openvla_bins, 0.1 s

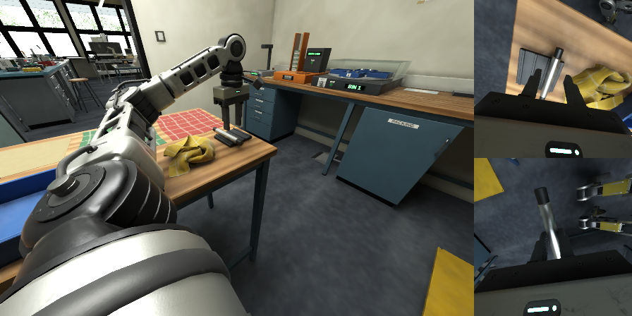R 361 125 112, 0 83 56, -82 33 -48, 21. L -15 -114 532, 0 83 56, -68 41 -61, 45. Base. Head 54 34. Camera 1133, 0 -83 -56

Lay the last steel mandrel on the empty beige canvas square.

127 127 128 128 128 128 24 124 126 133 127 133 131 103 128 128 128 128 128
